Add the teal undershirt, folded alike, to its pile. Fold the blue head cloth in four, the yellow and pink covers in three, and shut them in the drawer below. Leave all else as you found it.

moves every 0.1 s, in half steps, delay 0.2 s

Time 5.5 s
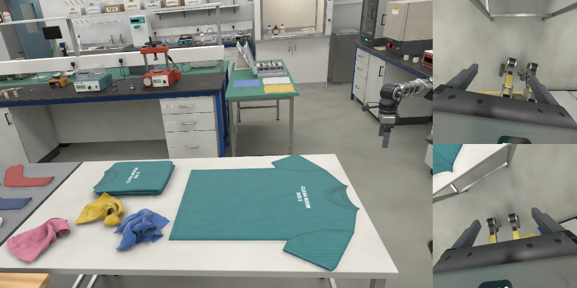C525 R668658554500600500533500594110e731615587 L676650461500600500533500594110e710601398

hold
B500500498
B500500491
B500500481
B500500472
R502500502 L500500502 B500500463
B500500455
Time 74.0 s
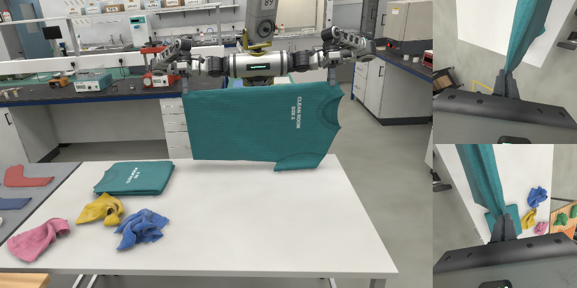C525 R459601589497592462491462408004e420579662 L617601573497592461509539592004e675577632

R495532464504500501500 L495532462504500499500
R495532464504500501500 L495532462504500499500
R495532464504500499500 L497532463
R497534465504500501500 L497532463504500501500
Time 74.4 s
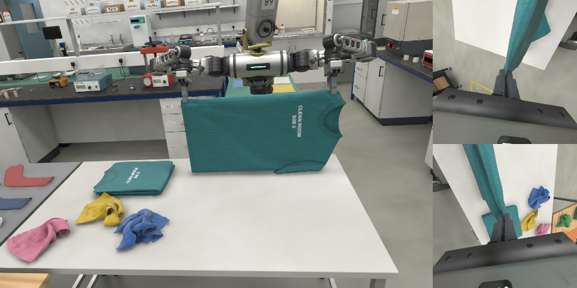C525 R458608581497593464491464407004e421578657 L616608565497594465509535593004e673576627

R497534465504500501500 L497534463504500501500
R497534465 L497534463504500499500
R495534464504500499500 L497534463
R495532464 L497534465502500498500e490496480
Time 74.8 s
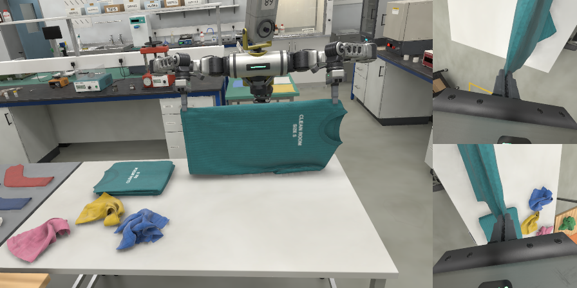C525 R458614574497594467491467406004e421578652 L615614558497594467509533594004e671577623

R497534465504500501500 L497534465504500501500
R497536465504500501500e510494469 L497532463504500501500
R495534462 L497536465504500499500
R495532464502502498500 L499536465
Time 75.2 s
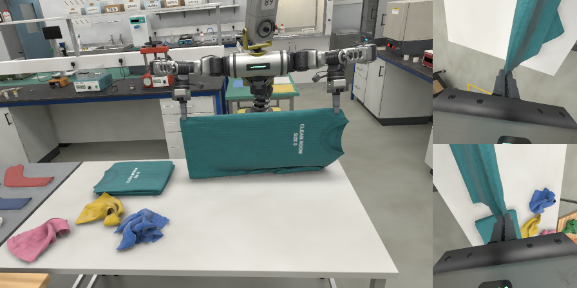C525 R457622566497595470491470405004e423578646 L615622550497595470509531595004e668576617

R496536467504500499500 L497534465502500498500
R496536467504500501500 L496534467504500499500
R496532467504500501500 L498532469504500501500
R497528473 L499528473
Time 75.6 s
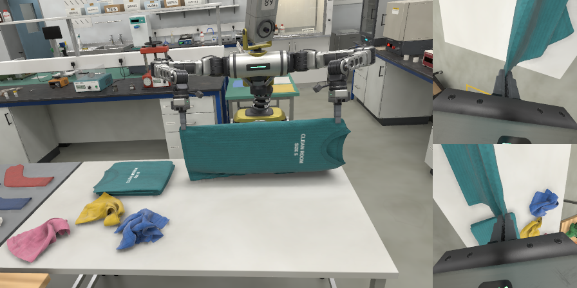C525 R456630558498596472491472404004e425578639 L614630542498596472510528595004e665578612

R498520479 L498520479502500500500
R496514487 L498514487
R499508494502500500500 L499506494
R500502498 L500502498
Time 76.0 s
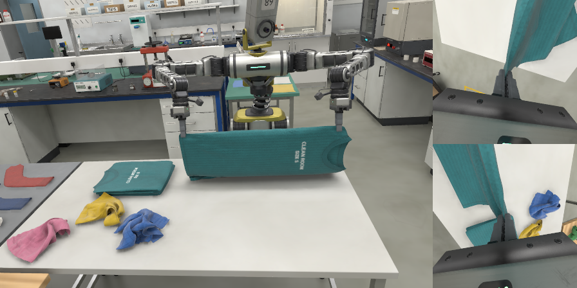C525 R456635553498596474491473404004e428579634 L613635537497597474509526596004e662579607

hold
hold
hold
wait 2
R498498502
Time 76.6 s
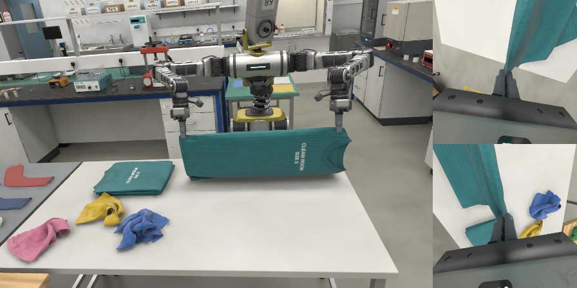C525 R456636552497597474491474404004e428579633 L613636537497596474509526596004e661580606

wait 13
R500500502 L502500502
R501500504 L501500504 B501500500
R500500508 L503500507 B503500500
R500500510 L502500511 B505500500
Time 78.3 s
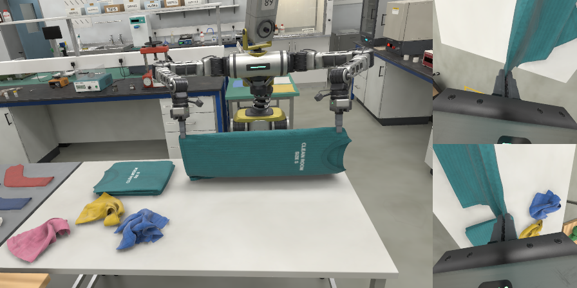C525 R456636553498597474491474404004e428579633 L613636537497596474509526596004e661580607

R501500515 L501500515 B507500500
R502500519 L501500516e505492507 B509500500
R502500521 L502500521 B511500500
R502500523 L504500523 B512500500
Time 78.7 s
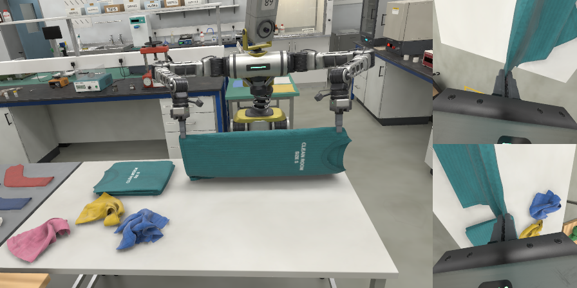C525 R456636553497597474491474404004e427579633 L613636537497596474510526596004e662580606

R501500525 L503500525 B513500500
R503500529 L503498527 B514500500
R503500529 L503500529 B515500500
R502500531 L504500531 B515500500
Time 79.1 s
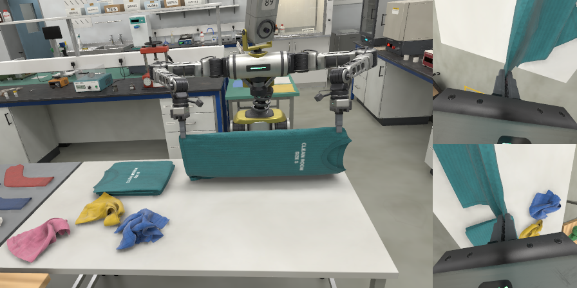C525 R456635553497597474491474404004e425580632 L613636537497596474509526596004e664579604

R502500531 L504500533 B516500500
R504500533 L506500534 B516500500
R504500533 L504500531 B516500500
R504500533 L504500531 B516500500
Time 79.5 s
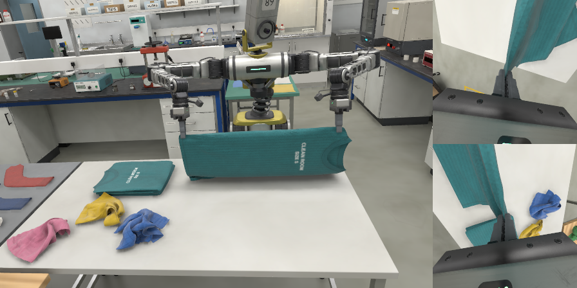C525 R456635553497597474491474404004e421581630 L613636537497596474509527596004e667580601

R502500531 L504500531 B516500500
R503500529 L504500531 B516500500
R503500529 L503500529 B515500500
R503500527 L503500527 B514500500
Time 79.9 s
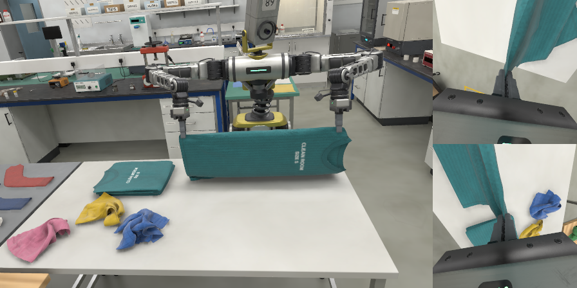C525 R456636553497597474491474404004e420582629 L613636537497596474509526596004e668581600

R501500525 L503500525 B513500500
R502500523 L504500523 B511500500
R502500521 L502500519 B510500500
R500498518 L503498517 B508500500
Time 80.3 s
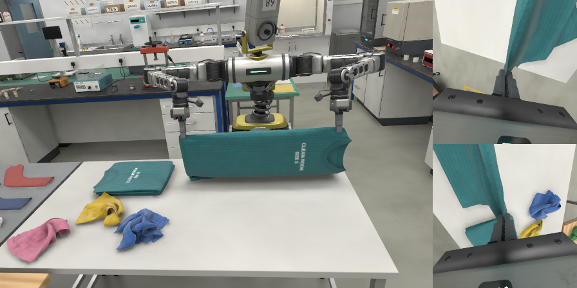C525 R455636553497597474491474404004e418583628 L613636537497596474509526596004e670582598

R502500513 L502498513 B507500500
R500500508 L500500510 B505500500
R501500506 L501500506 B503500500
hold
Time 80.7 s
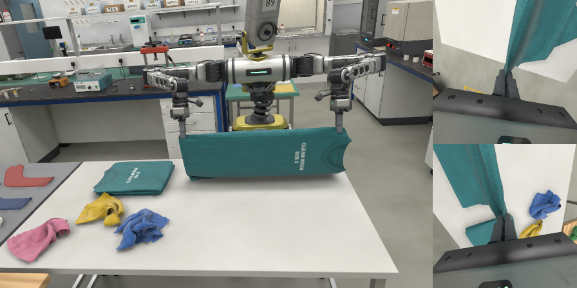C525 R456636553497597474491474404004e417583627 L613636537497596474509526596004e671583597

hold
hold
hold
L500500500
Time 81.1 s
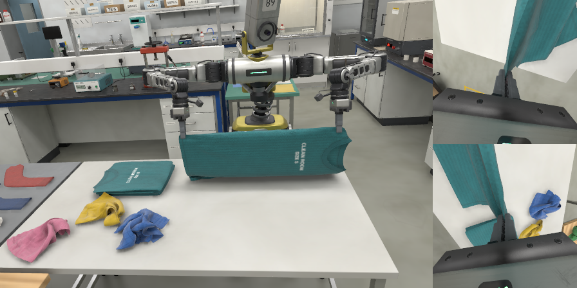C525 R456636553497597474491474404004e417584627 L613636537497596474510526596004e671583597

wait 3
R500500498 L500500498
R500504490 L500504490
R498510479 L498510479
R496516469502500500500 L496516469502500500500
R494520460504500501500 L496520458504500499500
